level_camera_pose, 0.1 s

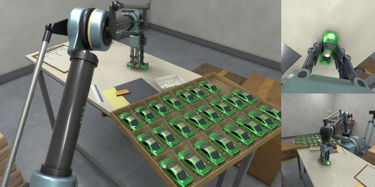R -12 606 1171, 0 100 0, 39 0 92, 50. Camera 643, 1 58 82, 100 -1 0
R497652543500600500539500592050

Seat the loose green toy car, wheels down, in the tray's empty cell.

R497650543500600500539500592041
